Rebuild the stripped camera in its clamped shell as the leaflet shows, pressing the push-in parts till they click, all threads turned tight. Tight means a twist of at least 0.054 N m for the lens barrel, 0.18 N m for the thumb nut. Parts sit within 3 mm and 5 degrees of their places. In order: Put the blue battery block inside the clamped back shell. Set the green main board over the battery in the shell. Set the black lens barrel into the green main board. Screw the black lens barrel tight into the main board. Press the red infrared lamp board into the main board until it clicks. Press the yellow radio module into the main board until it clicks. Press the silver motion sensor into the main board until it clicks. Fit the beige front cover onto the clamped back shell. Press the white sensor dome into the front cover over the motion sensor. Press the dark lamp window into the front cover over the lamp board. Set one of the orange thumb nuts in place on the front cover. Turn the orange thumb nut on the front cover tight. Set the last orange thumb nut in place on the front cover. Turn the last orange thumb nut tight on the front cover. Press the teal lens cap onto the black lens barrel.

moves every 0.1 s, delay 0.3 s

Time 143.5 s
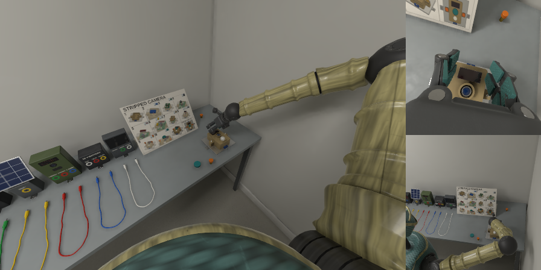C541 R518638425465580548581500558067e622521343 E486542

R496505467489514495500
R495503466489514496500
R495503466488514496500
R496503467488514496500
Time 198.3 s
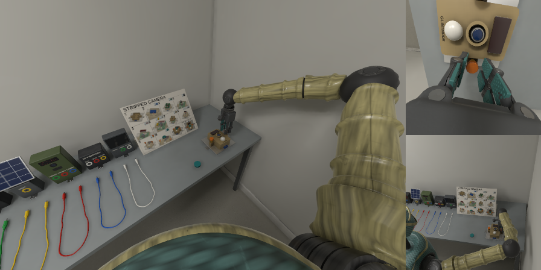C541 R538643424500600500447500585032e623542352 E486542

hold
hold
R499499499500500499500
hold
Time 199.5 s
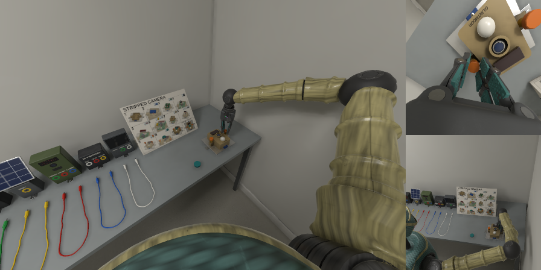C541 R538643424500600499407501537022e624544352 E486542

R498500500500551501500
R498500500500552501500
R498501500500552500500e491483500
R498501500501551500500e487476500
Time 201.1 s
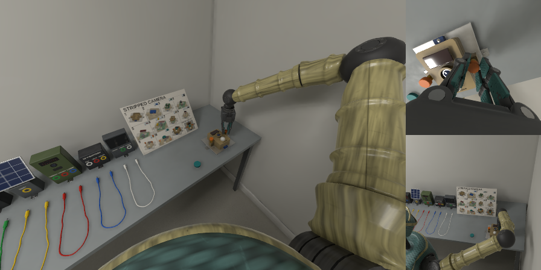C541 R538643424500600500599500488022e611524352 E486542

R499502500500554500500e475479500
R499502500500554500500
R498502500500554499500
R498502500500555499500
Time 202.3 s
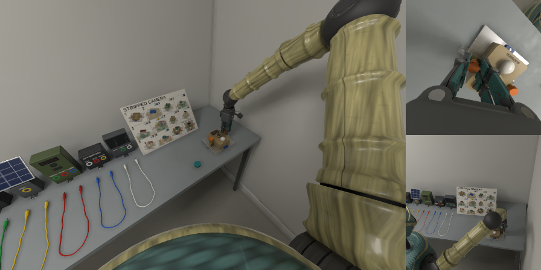C541 R538643425500600500441500419022e585502351 E486542

hold
hold
R500499499500491500500
R499500499500471500500
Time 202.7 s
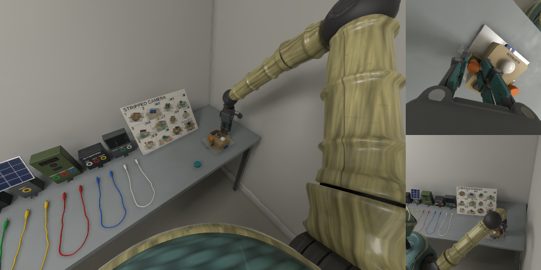C541 R538643425500600500441500419030e585503351 E486542

R499501500500454500500
R501500500500448500500
R500499500500447500500
R499500499500447500500
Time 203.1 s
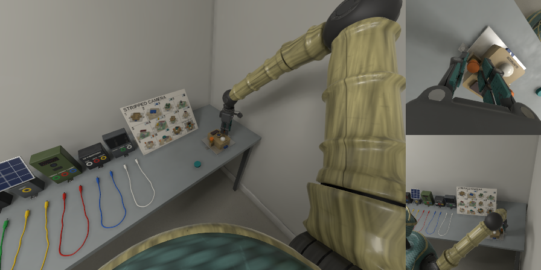C541 R538643424500600500459500409032e588505351 E486542

R499500500500447500500
R500500500500447501500
R500500500500447501500
R500500500500447500500
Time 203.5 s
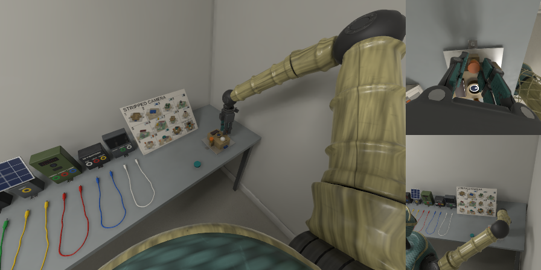C541 R537644424500600500527500404032e600514352 E486542

R499500500501447500500
R499500500500447500500
R500500499500447500500
R500500500500447500500
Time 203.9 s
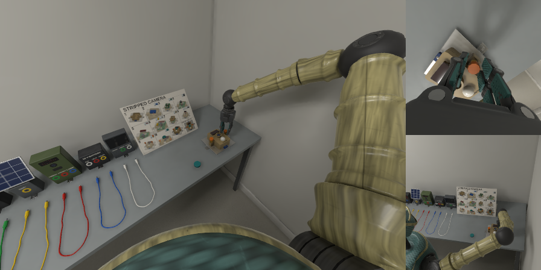C541 R538644424500600500593500463032e609522352 E486542

R500500499500448500500
R499499500500448500500
R499500500500449500500
R499500500500450500500
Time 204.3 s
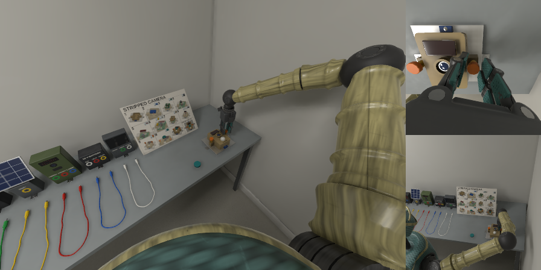C541 R538644424500600500591500542032e615529352 E486542

R500500500500449500500
R500500499500449500500
R500500499500450500500
R499500500500450500500
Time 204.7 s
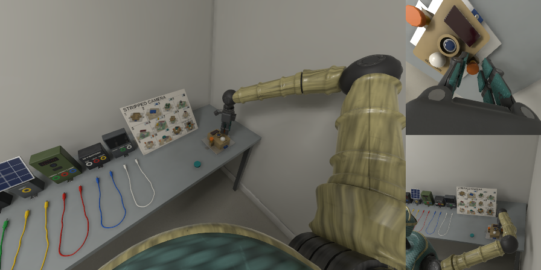C541 R537644424500600500543500590032e619535352 E486542

R499500500500450500500
R499499500500449500500
R500500499500450500500
R500500500500467500500
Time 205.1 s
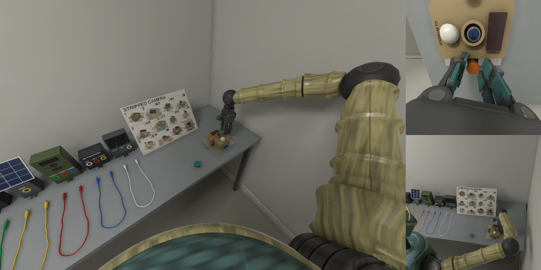C541 R538644424500600500468500595032e622539352 E486542

R500500500500488500500
hold
hold
R499499499500500500484
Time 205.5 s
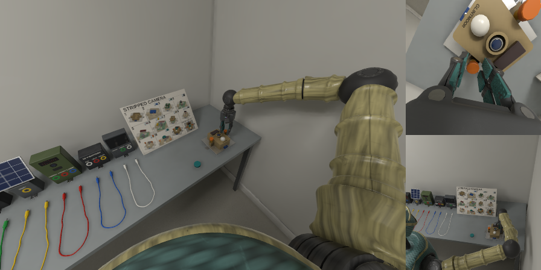C541 R538644424500600500411500546032e623542352 E486542

hold
hold
hold
R499499501500502500500
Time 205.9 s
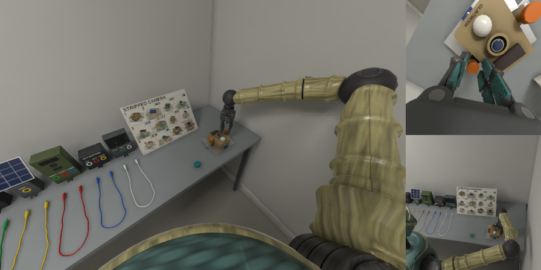C541 R538644424500600500410500544032e623543352 E486542

R499499501500518500492
R498500501500538500500e491483500
R499500501501549500500e486474500
R498500501501552500500
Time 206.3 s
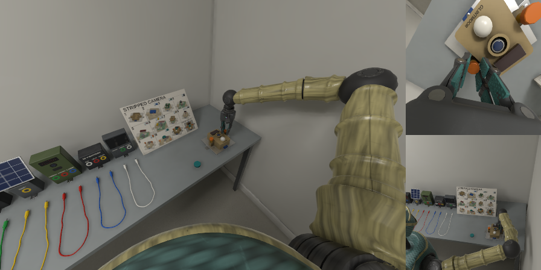C541 R538644424500600499411500545022e623543352 E486542

R499500501500552500500
R499500501500552500500
R498500501500552500500
R498500501500552500500
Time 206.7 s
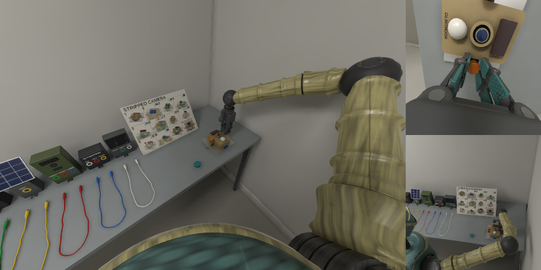C541 R538644424500600500457500590022e620535352 E486542

R498500501500552500500e487484500
R498500501500552500500
R498500500500553500500
R498500500500553500500
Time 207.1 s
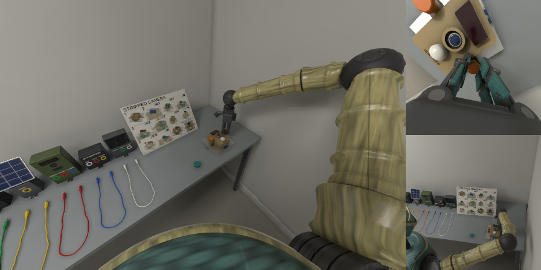C541 R538644424500600500534500594022e616530352 E486542

R498500500500553500500
R498500500500550500500
R498500500500547500500e488489501
R498501500500549500500
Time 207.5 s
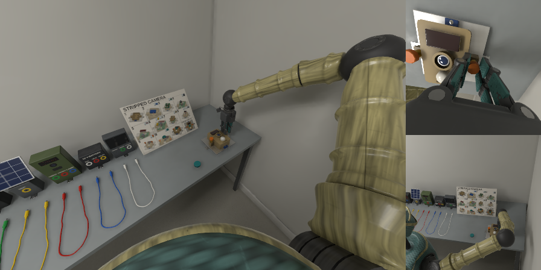C541 R538644424500600500591500542022e610523352 E486542

R498501500500553500500
R498501500500554500500
R498501500500554500500
R498501500499555500500e469480500
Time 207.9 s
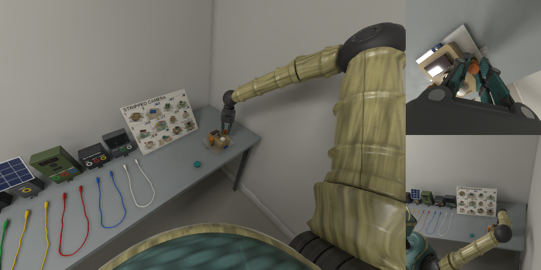C541 R538644424500600500595500469022e604517352 E486542

R498501500499554500500
R498501500500555499500
R498501500499555499500
R498502499499555499500
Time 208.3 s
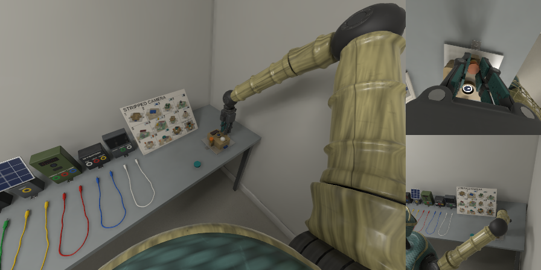C541 R538644424499600500542501409022e594509351 E486542

R499502499500552499500
R499502499500534499500
R499502500500513500500
hold
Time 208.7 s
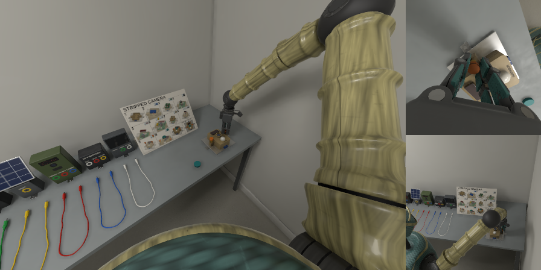C541 R538644425500600500461500408022e580501351 E486542

hold
R498502500500500500510
hold
hold
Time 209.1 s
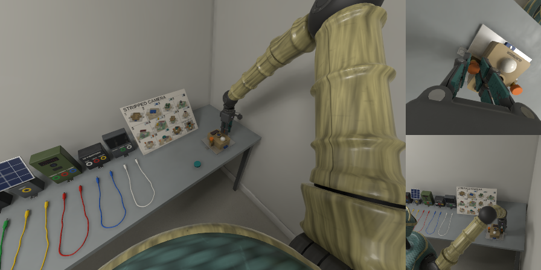C541 R538644425500600500436500424022e574498350 E486542

R500500499
R500500499500490500500
R500500500500469500500
R500500500500454500500
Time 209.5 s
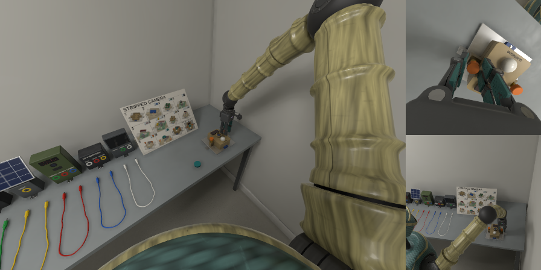C541 R538644425500600500436500423032e574498350 E486542

R501500500500449500500e531515502
R500500500500448500500
R499499500500447500500
R500499500500448500500
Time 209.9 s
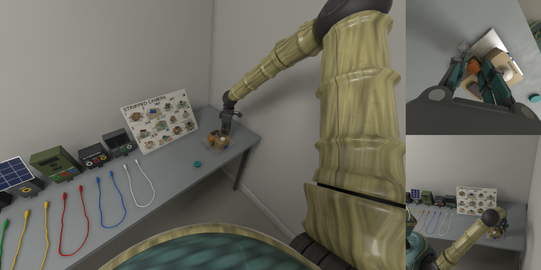C541 R538644424500600500471500404032e582502351 E486542

R500500500500448501500
R499500500500448501500
R499499500501448500500e521517500
R500500500501448500500
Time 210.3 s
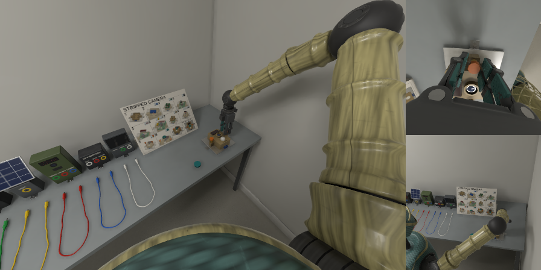C541 R538644424501600500549500413032e595510352 E486542

R500499500500448500500
R500500500500447500500
R500500500500448500500
R499499499500448500500
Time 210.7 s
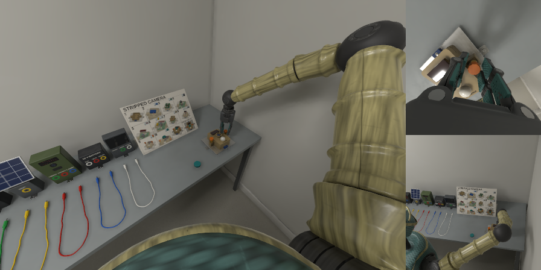C541 R538644424500600500594500465032e605518352 E486542

R499499499500448500500
R500500500500448500500
R500500500500448500500
R499500500500448500500
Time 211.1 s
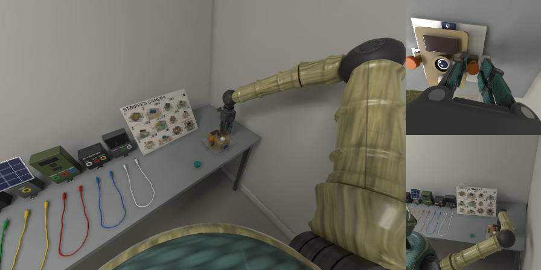C541 R538644424500600500586500552032e613526352 E486542

R499500499500448500500
R499499499500448500500
R500499500500448500500
R500500500500448500500
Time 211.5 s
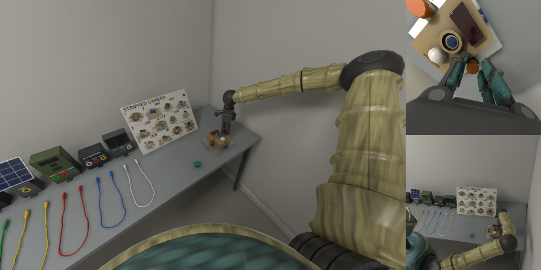C541 R538644424500600500523500597032e617532352 E486542

R500500500500447500500
R499499500500458500500
R499500500500479500500
R499499500
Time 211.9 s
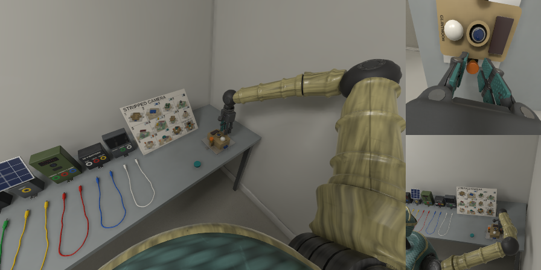C541 R538644424500600500446500584032e621538352 E486542

hold
R500499499500500500500
hold
hold
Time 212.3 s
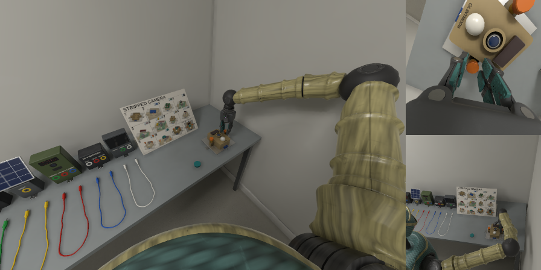C541 R538644424500600500418500558032e622540352 E486542

R499500500500500500484
hold
hold
hold
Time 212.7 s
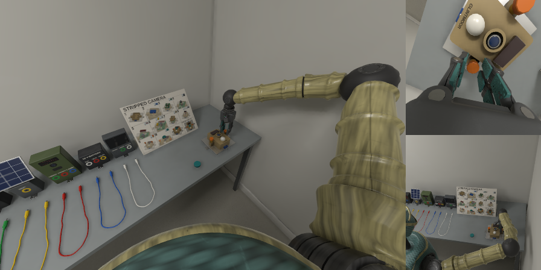C541 R538644424500600500418500558032e622540352 E486542

hold
R499499500500500500492
R499499500500510500500
R498499500500530500500
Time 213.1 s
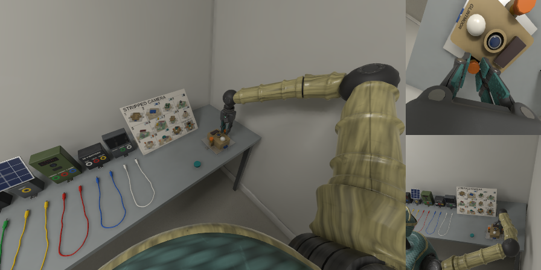C541 R538644424500600499418500558022e622540352 E486542

R498499500500546500500
R498499500500551500500
R498499500500551500500
R498499500500552500500e490485501
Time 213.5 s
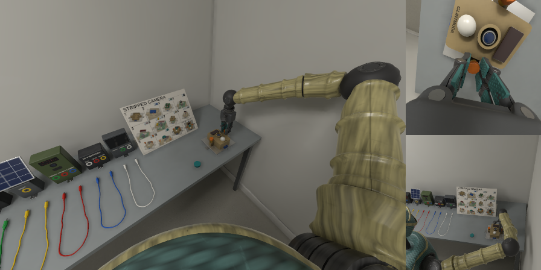C541 R538644424500600499439500579022e621539352 E486542

R498500501500552500500
R498500501500551500500
R498500501500552500500
R498500501500552500500
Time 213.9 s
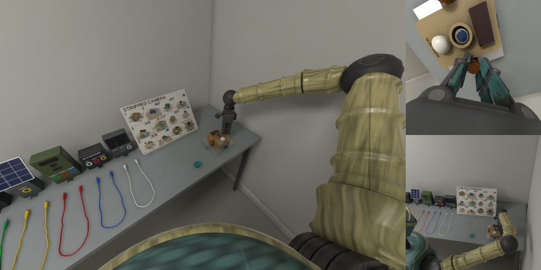C541 R538645424500600500512500599022e618534352 E486542

R498500501500552500500
R498500501500552500500
R498500501501554500500
R498500501501554500500
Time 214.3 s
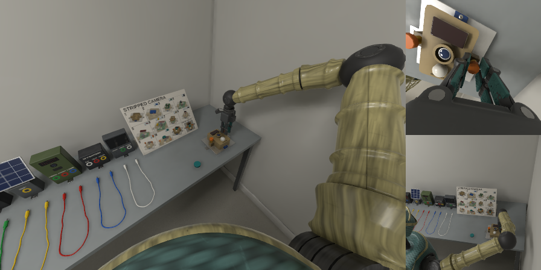C541 R538645424500600499572501569022e614528352 E486542

R498500501500555500500e479480500
R498500501500555500500
R498500500500554499500
R498500500500554499500
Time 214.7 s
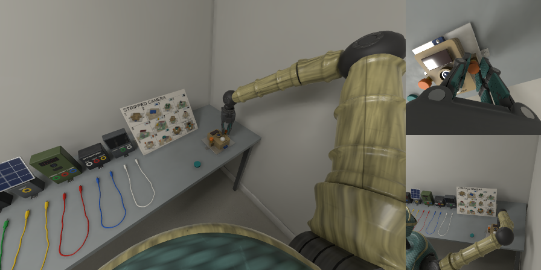C541 R538644424499600500599501486022e609522352 E486542

R498501500500554499500
R498501500500555499500
R499501500500555500500e467479499
R499501500500554500500
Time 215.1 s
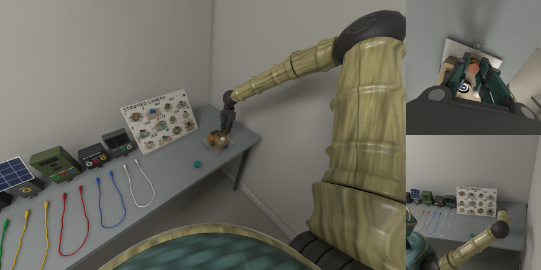C541 R538644424500600500558500418022e599513352 E486542

R499501500499554499500
R499501500499555499500
R499501499500552499500
R499501499500534500500
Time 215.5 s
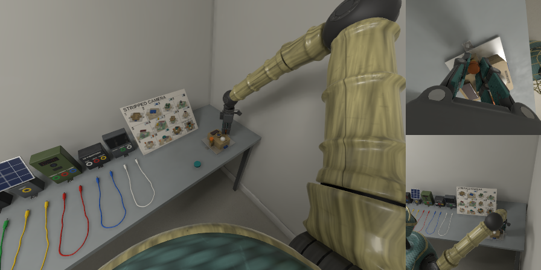C541 R538644425500600500479500402022e587504351 E486542

hold
R499501499500502500500
hold
R499501499500500500510
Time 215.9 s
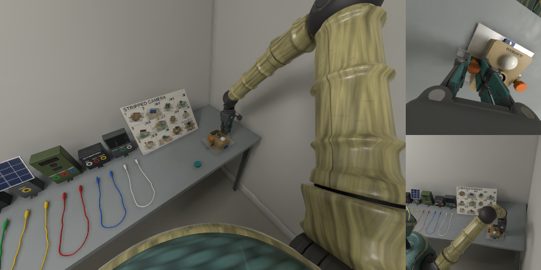C541 R538644425500600500428500431022e574498350 E486542

hold
hold
hold
R500500500500497500500
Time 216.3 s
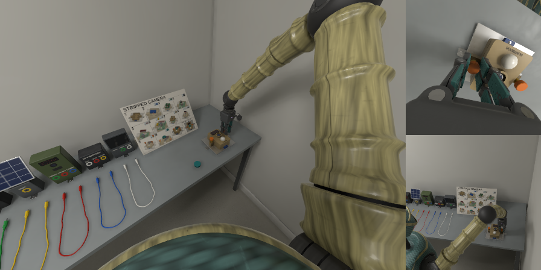C541 R538644424500600500427500432027e573498350 E486542

R500500500500479500500
R500500500500459500500
R500500500500449500500
R500500500500446500500e531516502
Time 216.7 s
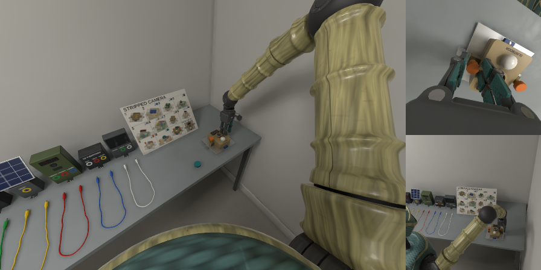C541 R538644424500600500428500431032e574498350 E486542

R499499500500446500500
R499499500501446500500
R500499500501446501500
R500500500500446500500
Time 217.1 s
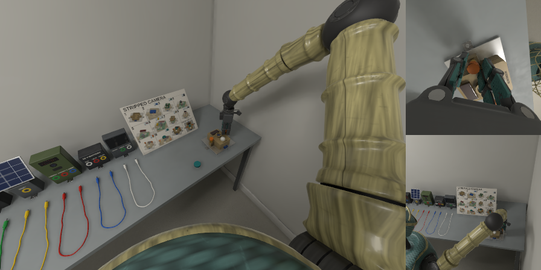C541 R538644424500600500502500400032e587504351 E486542

R500500500500446500500
R499500500500447500500
R499500499500446500500
R499499500500447500500
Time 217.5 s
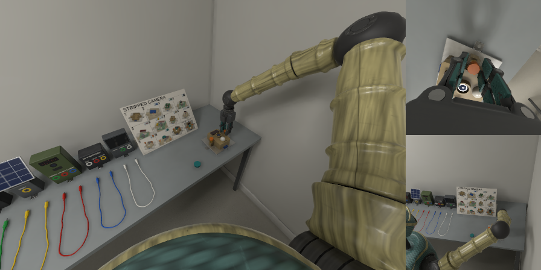C541 R538644424500600500568500426032e600513352 E486542

R499500500500448500500
R499499500500448500500
R500500499500448500500
R500499500500449500500
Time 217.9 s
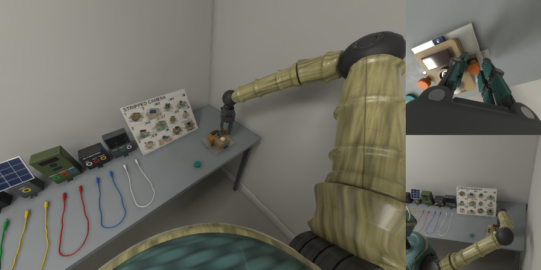C541 R538644424500600500600500509032e609522352 E486542

R499500500500449500500
R499500500500449500500
R500500499500449500500
R500499499500449500500
